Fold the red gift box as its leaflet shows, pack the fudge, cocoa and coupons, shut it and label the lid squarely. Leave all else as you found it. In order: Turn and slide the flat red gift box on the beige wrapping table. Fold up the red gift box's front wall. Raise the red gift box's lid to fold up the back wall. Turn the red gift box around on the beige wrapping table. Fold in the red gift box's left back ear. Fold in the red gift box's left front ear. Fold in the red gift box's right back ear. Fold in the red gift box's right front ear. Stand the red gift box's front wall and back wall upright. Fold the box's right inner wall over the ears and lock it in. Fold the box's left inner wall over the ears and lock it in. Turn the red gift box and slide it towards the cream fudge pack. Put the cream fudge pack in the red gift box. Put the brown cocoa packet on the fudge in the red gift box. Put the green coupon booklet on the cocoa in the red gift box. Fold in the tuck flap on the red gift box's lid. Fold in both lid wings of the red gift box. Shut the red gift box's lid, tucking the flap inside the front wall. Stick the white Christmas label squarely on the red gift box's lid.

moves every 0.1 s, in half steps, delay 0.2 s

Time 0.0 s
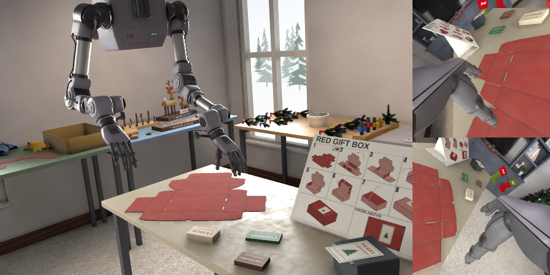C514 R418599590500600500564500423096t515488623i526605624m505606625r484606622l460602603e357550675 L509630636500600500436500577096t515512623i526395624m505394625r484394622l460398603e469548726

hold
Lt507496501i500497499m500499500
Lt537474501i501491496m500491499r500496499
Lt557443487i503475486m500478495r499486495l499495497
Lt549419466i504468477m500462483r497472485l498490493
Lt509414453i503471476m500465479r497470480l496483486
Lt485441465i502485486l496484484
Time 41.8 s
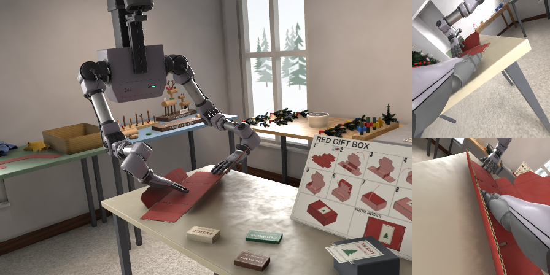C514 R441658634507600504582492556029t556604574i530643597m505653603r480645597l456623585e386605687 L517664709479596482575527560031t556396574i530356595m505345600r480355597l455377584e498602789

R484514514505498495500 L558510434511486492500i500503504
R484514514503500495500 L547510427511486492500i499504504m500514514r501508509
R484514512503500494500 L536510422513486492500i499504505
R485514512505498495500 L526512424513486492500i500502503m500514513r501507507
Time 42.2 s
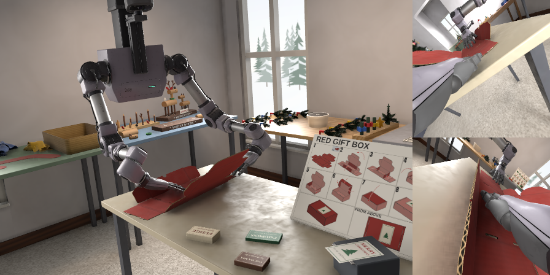C514 R439660637513599508582484555030t556604574i530643597m505654602r480645597l456623585e382607688 L528663695481596481572527564030t556396574i530357597m505346601r480356598l455377584e502602772

R489510508504498497500 L513514450i500501501
Li499505505r501506506
Li500501500m500513512
Lr501504504
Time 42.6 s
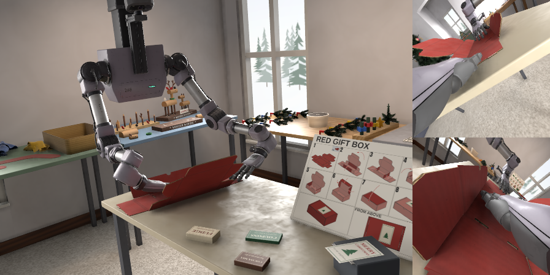C514 R438661638517598511581479555030t556604574i530643597m505654602r480645597l456623585e379608689 L531662684482597481570526566028t556396574i530359599m505348603r480358600l455377584e503600760

Rm500493507 Li500500499 B500499501
R494504503 Li500500498m500512512r500503503 B500490507
Li500500498 B501475517
Li500500498m500512511 B501461528
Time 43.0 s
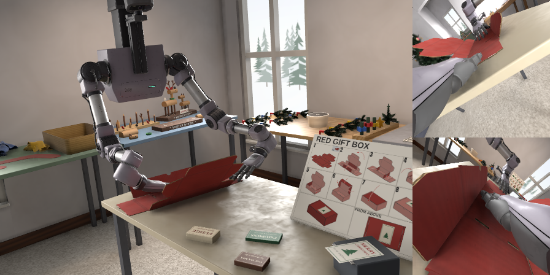C514 R438661638517598512581479555029t556604574i530643597m505653602r480645597l456623585e378608688 L531662685482597481569526567028t556396574i530358599m505347603r480357600l455377584e502600760

Li500500497r500502502 B502451534
Lm500511511 B502450535
Li500500497m500511511 B501458529
Li500498497r500502502 B500473519
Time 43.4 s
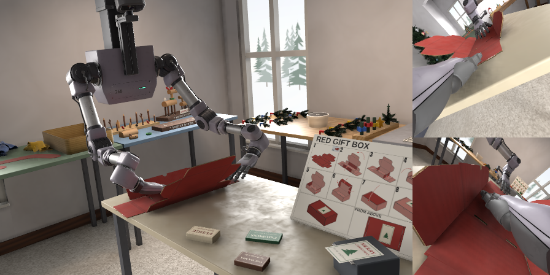C514 R432661631516598513575480563030t556604574i530643597m505654601r480645597l456623585e369608675 L521662685484597480561526575029t556396574i530358597m505347602r480356599l455377584e485600758

Li500499500
L500514512i500499501
hold
Rm500493507 Li500501502
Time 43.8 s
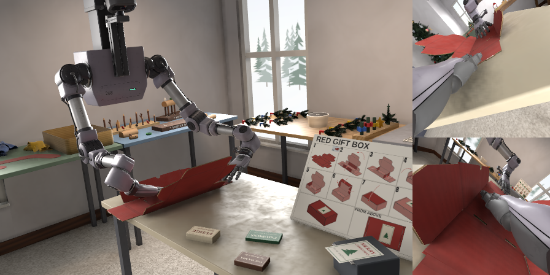C514 R430661628516598513573479565029t556604574i530643597m505653602r480645597l456623585e365608670 L517663685485597480558525577030t556396574i530356595m505346601r480355598l455377584e479600757

Rm500493507
hold
Rm500495506 Lm500514513
hold
Lm500515514
hold
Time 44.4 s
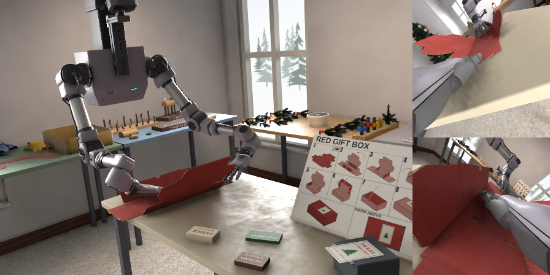C514 R430661628516598514573479565029t556604574i530643597m505652603r480645597l456623585e365608670 L518663685485597480559525577030t556396574i530356596m505346600r480355597l455377584e479600757

R499502504500500500500 L499502504500500500500i500502502
Rm500495505
Re504488499 Li500500501m500513512r500500501e499490492
R498504502m500497504e506476499 L501506506i500499499m500512511r500498498e498478484
Rm500497503e508466497 L501508506r500498498e499468480
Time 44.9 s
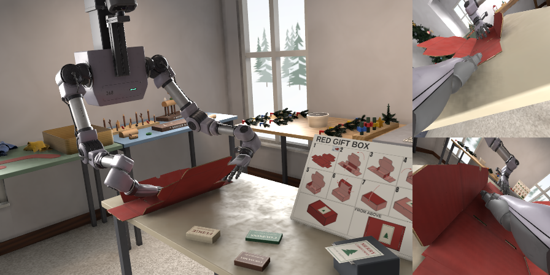C514 R430661628517597514573478565029t556604574i530643597m505652604r480645597l456623585e365608670 L517662685484596478559527576028t556396574i530358598m505349604r480358600l455377584e479600758

Re507462495 Lm500511510r500500499e501462478
Rm500497503e509458495 Li500501500m500510509r500501500e501458476
Re509462495 L501508508i500501500m500509509e503460475
R498504502m500499501e509468495 Li500498497m500509508r500497495e503466479
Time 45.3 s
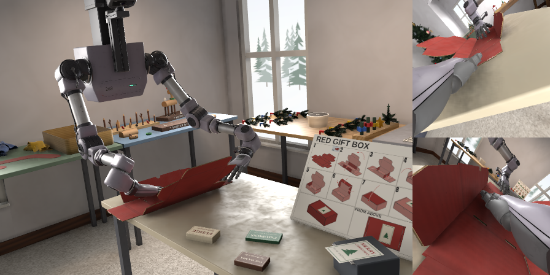C514 R430661628517597515573478565028t556604574i530643597m505651605r480645597l456623585e365601669 L517662685484596478559527576027t556396574i530359600m505350605r480358601l455377584e480594754

Re508474497 L501508508m500507507r499496494e502474484
Rm500499500 Li500496495r499495493e501484490
Rm500499500 Lm500506506r500501500
Rm500499499 Li500496495r500498497
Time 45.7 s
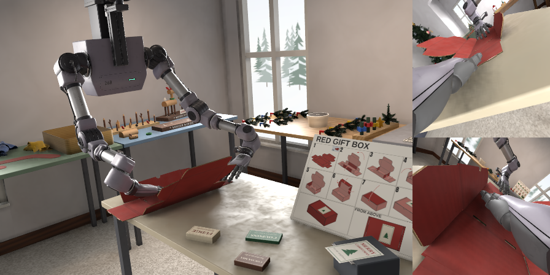C514 R430661628517597515573477565028t556604574i530643597m505651605r480645597l456623585e367593667 L517662685484596478559527576027t556396574i530360601m505349605r480358601l455377584e481585749

Rm500499499 Li500497495m500506506r500497496
Rm500500498
Rm500501496 Li500498497m500505505r500497495
Rm500502495 L501498506i500497496r500497495
R501506504m500502495 L501480506m500505505r500497495
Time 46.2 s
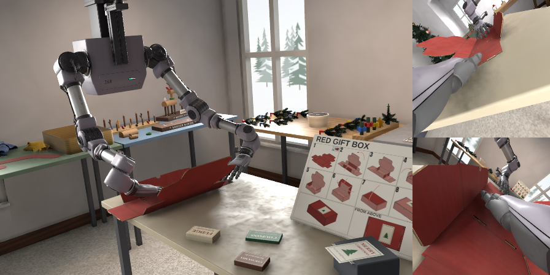C514 R430661628517597514573477565029t556604574i530643597m505652604r480645597l456623585e367593667 L517662685485596478559527576028t556396574i530358599m505348604r480357601l455377584e481585749

R500506502m500500497 L500466502506494501500m500504504r500500499
R500504500m500500499 L499462494507488507500i500498498m500499499r500501500
Ri500499501m500500501 L498466484510482513500m500495495r500501501
Ri500499502m500500502 L495468480513476518500i500498497m500495494r500496495
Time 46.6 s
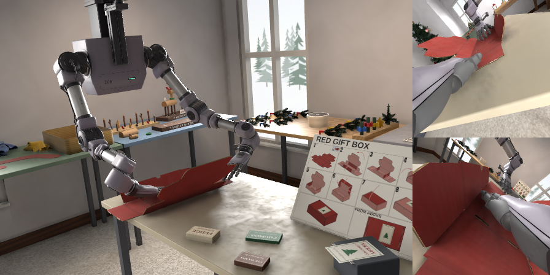C514 R430662629516598514573478565030t556604574i530643596m505654598r480645597l456623585e367593667 L517657685484597481556525579026t556396574i530358598m505353608r480358602l455377584e479587753

Rm500500502 L495470478513472520500i500498497
Rm500499503 L495472478513470520500i500500499m500498498
Ri500499501 L495472476513470520500i500501501
L495474478513472520500
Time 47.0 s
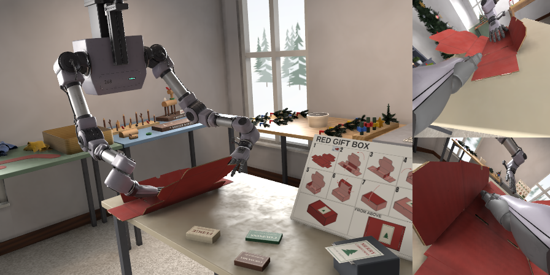C514 R430662628517598514573478565031t556604574i530644597m505655599r480645597l456623585e367593667 L516650681475596486538523590030t556396574i530355595m505348602r480359602l455377584e478588754

Rm500497503 L495472478513470520500
L495472478513470520500
Rm500497504 L495472478513472520500
L497472476513472522500
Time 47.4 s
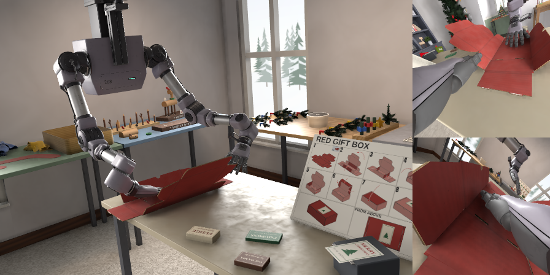C514 R430662628517598514573478565030t556604574i530643597m505655600r480645597l456623585e367593667 L514644676463592488514518597030t556396574i530357597m505346602r480358602l455377584e476589754

Rm500497504 L497472478513470520500
Ri500499501 L495472478513470520500
L493474479513472520500
L493474479513472520500
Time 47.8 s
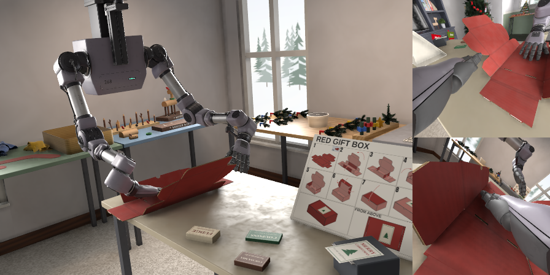C514 R430662628517598514573478565030t556604574i530643597m505655601r480645597l456623585e367593667 L513638672452587488490508599030t556396574i530357597m505346602r480358602l455377584e474590753

L496476482510476517500
L497488492505486509500
hold
hold
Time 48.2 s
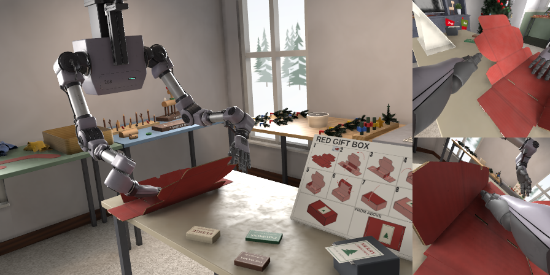C514 R430662628517598514573478565030t556604574i530643597m505655601r480645597l456623585e367593667 L512632667443581485472498596030t556396574i530357597m505346602r480358602l455377584e473590752

hold
Lt502501501i500501502
Rm500496504 Lt516515509i499509509m500506505r500501501
Lt522543527i498519517m500517514r504541520l504519515
Lt503572543i497527521m500533520r508586505l513560517
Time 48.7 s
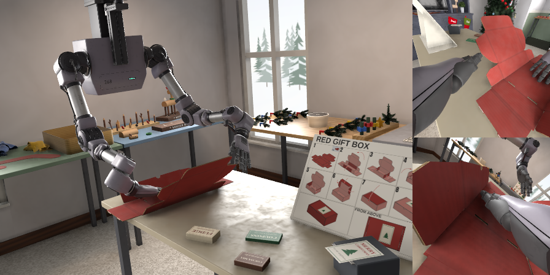C514 R430662628517598514573478565030t556604574i530643597m505655601r480645597l456623585e367593667 L511632667443581485471498596030t558397575i530357598m505347602r480359602l455377584e473590752

Rm500496505 Lt462588542i497525517m500533516r508592463l517581486
Lt440575522i498516509m500528508r504553448l512560460
Rm500495505 Lt457543506i499511505m500515503r500514462l504524464
Lt477520497m500507501
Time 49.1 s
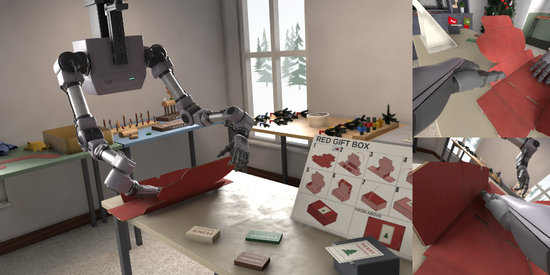C514 R430662628517597514573478565030t556604574i530643597m505654601r480645597l456623585e367593667 L511632667443581485471498596081t552481624i527387621m505383624r489456590l472453589e473590752

Rm500495505 Lt491507498r500501495l500501494
L499506494t494497500i499507501m500504500l500500496
R498504500m500495506 L500518484502500502500t497491501i499510501m500507500
R498506500 L500526474505500503500t499488501i499511500m500509500
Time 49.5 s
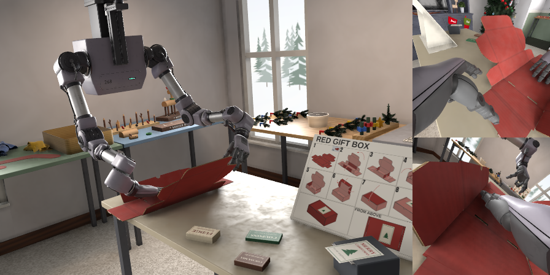C514 R430662629517597514573478565030t556604574i530643597m505654601r480645597l456623585e367593667 L512633667443581485471498596096t517511623i526395624m505394625r489460567l473463561e473590752

L500528472505500505500t500490500i499510500m500510500
R500506500i500501500 L500528472505500503500i499510500m500511500
R500508500m500494507 L500530474505500503500i499510500m500511500
L500528472505498503500t500498498i499510500m500511500
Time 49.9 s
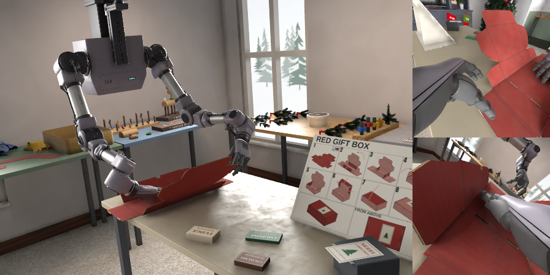C514 R430662628517597514572477565030t556604574i530643597m505654601r480645597l456623585e367593667 L511638662440579487471494596075t515497627i524409625m505405625r489460566l473463560e474588743

R498508502i500501499m500493508 L502528471505498503500t500495500i500505500m500510500
R498508502m500493507 L500528472505500503500t500492500i500505500m500505500
Ri500499500m500492508 L498528472505500503500t500490500i500504500m500505500
R498508502i500499500 L486522470504498501500t500496500i500502500m500502500
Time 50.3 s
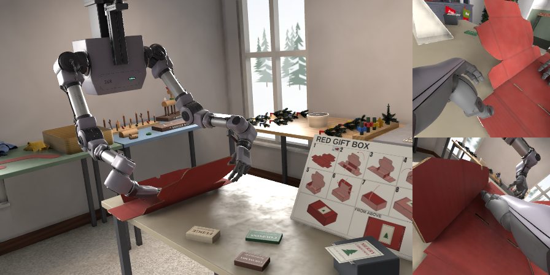C514 R430662628518597515572477565031t556604574i530645595m505655600r480645597l456623585e367593667 L511644656438578489471490595059t515493624i524420625m505419625r489460566l473463560e476583733

R498510502i500500499 L461508465504498499500t501487499i499508499m500509498r500499498l500499498
Ri500499502m500492509 L444490477501498504500t500499500i500501500m500502500r500499500l500499500
Ri500499502r500499500 L443466508497494510500t500499500m500501500
Rm500491510 L445454538494490517500m500497501r500500501l500500501
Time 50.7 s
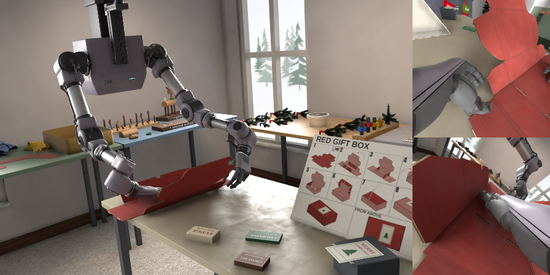C514 R430663628518597515572476565031t556604574i530645595m505655600r480646597l456623585e367593666 L506647649437577491471487595041t516482624i523426625m505425624r489460565l473462559e471584729

Ri500498502m500490511r500498502 L432454548491486525500i500498500
Ri500499501m500490511 L419466531490484530500
R498508502i500498502m500490511r500498502 L418478503490484530500
L423488468489486524500i500501500
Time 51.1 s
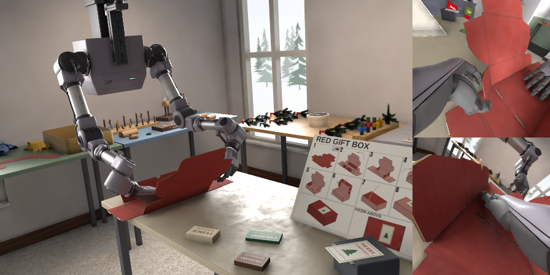C514 R430663628519597515572476565031t556604574i530644596m505655600r480645597l456623585e367593666 L492638656428567482464487592046t515484624i523422625m505423625r489459566l473462560e460595745

Rm500490510r500498502 L439496440492490515500i500501500
Rm500489510r500498503 L460506427497496508500i500501500
Rm500490510 L480516428
Rm500489510 L503510461
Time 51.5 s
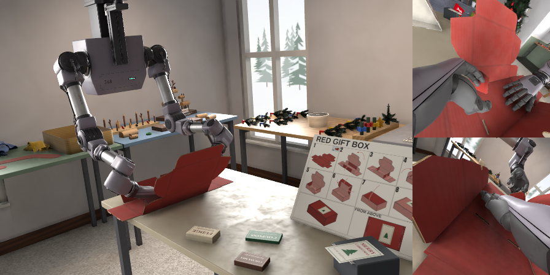C514 R430662629519597515572476565030t556604574i530643597m505654601r480644598l456623585e367593666 L478635647422555471458487590045t515484624i523423625m505423625r489459566l473462560e450596741

Rr500500501 L529488522500500498500
L548476572501504492500
Rm500490511r500499500 L551486590502508486500
Rm500490510r500500499 L534502590501512480500
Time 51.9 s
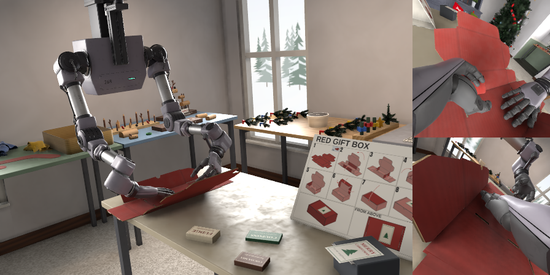C514 R431662628519597515572476565030t556604574i530643597m505654601r480645598l456623585e367593666 L480635644422555472458487590045t515484624i523423625m505423625r489459566l473462560e454595741

Rm500490511r500499501 L512512601498516474500
Rm500489511r500500499 L493518610496518470500
L480524606496516472500
L470532595499510476500
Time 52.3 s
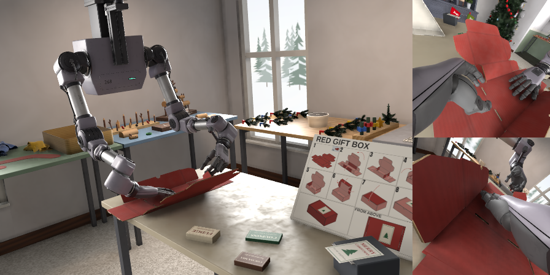C514 R431662629519597515572476565030t556604574i530643597m505654601r480644599l456623585e367593666 L486636665430568478465494594045t515484624i523423625m505423625r489459566l473462560e455598760

R496510501r500501498 L458544578501504480500
L446544546502502486500
Rr500501497 L437528498501500492500
Rr500501497 L458498457500500500500
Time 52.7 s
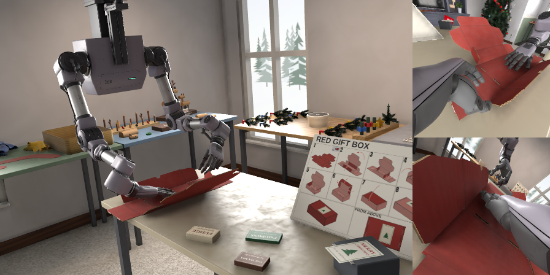C514 R431662629519597516572475565029t556604574i530643597m505653602r480644599l456623585e367593666 L480644684442579482470500596045t515484624i523423625m505423625r489459566l473462560e445599776

Rr500501496 L500472437498504512500
Rr500502495 L531460427493506523500
Rr500503494 L529466415492506529500t500499500
Rr500500499 L498478411492506531500
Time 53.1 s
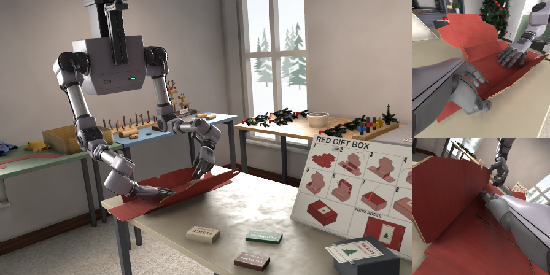C514 R430662629519597515572476565030t556604574i530643597m505654601r480645597l456623585e367593666 L475643675438577482472500596046t515484624i523423625m505423625r489459566l473462560e445600764

Rm500489512r500498504 L463484420492506529500t500497500
Rr500498504 L436494444493504523500
Rr500498503 L416504475498502512500
Rm500488512r500500501 L413516500t501497500
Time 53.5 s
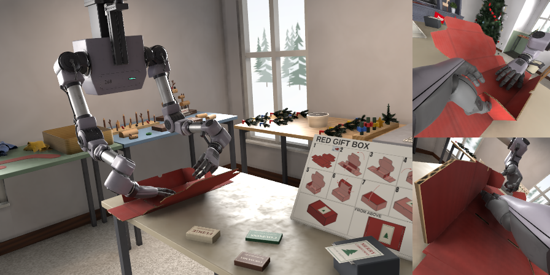C514 R431662628519597515572476565030t556604574i530643597m505654601r480645596l456623585e367593666 L471637658423560481477500597046t514485624i523423625m505423625r489459566l473462560e448598749

Rm500487512 L426524518500500502500
L464514519t501499500
Rm500488511 L523484509
Rr500500499 L568466509499500496500t501501500
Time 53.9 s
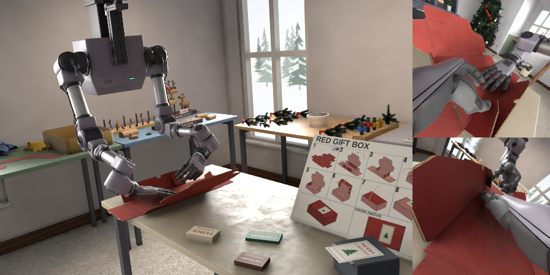C514 R431662628519597515572476565030t556604574i530643597m505654602r480645597l456623585e367593666 L455641658420557481477500597043t515481624i523423625m505423625r489459566l473462560e436600751

L584470527501498492500t500502500
Rr500499500 L575492550504496487500
L561512566506496481500
Rm500488512 L538518559506496481500
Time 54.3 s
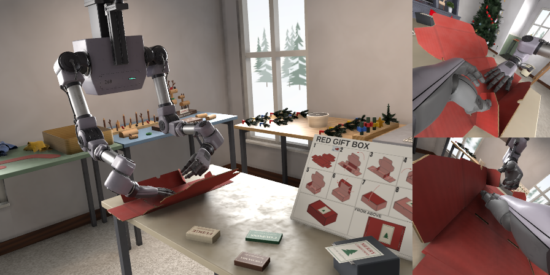C514 R431662628519597515572476565030t556604574i530643597m505654601r480645597l456623585e367593666 L468635662423560481476500597044t516482624i523423625m505423625r489459566l473462560e447599756

L517512534
Ri500500501
L500500500500500498500
hold
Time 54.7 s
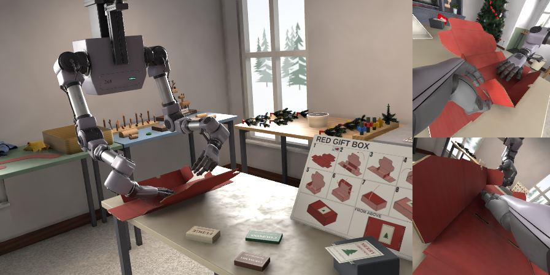C514 R431662628519597515572476565030t556604574i530643597m505654601r480644597l456623585e367593666 L476638672430568481474500597044t515483624i523423625m505423625r489459566l473462560e450599764

L498502500500500500500
L503502495501498496500t500504500i500497500m500497500
L510504486502492486500t500507500i501493500m500494500
Rm500487513 L515506478503488477500t500510500i501490500m500491500
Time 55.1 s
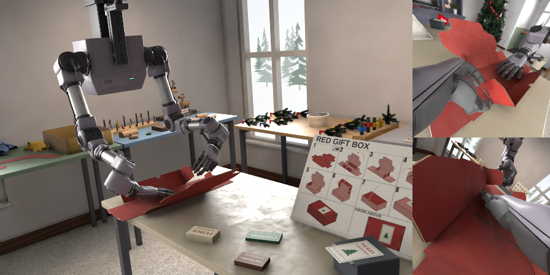C514 R431662628519597515572476565030t556604574i530644597m505654601r480644597l456623585e367593666 L476638671430569481474500597045t515483624i523423625m505423625r489459566l473462560e449600763

L519508473504488473500t500511500i501490500m500490500
L521506473504488471500t500511500i501490500m500489500
L519506475504488471500t500508500i501493500m500492500
L513518480503488475500
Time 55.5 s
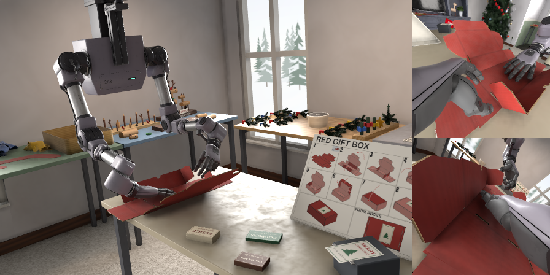C514 R431662628519597515572476565030t556604574i530644597m505654602r480644597l456623585e367593666 L480640666444580478467503594067t515494624i524412625m505412625r489459566l473462560e443600758

Ri500499500 L508536487502492484500
L503548494503496492500i500499500
L502544498
R494500499i500501498 L500532500
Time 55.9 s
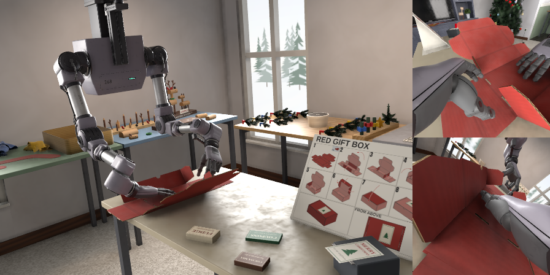C514 R431662628519597515572476565030t556604574i530643598m505654602r480644597l456623585e367593666 L483646663458588476461506592079t515501624i525406625m505406625r489459566l473462560e438600754

R487480496497502508500i500501498r500501500 Lt499499500
R467466482497508510500i500502496 L495518507t497496500
R441464464497514510500m500493506 Lt496496501m500499501
R421466450500516512500i500503497m500499500 Lt495495501
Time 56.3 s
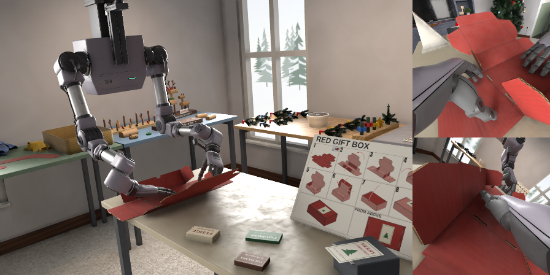C514 R429659628517597515573477564025t556604574i530641600m505646610r480645597l456623585e364594667 L485649662459588476461507592083t518504624i525406625m505406625r489459566l473462560e439600753

R413466441502518512500m500507494 Lt495494501
R415466439504520512500m500510491 Lt494494501
R417468441506522511500i500501498m500509491
R432472449507522509500m500505494 Lt493493500
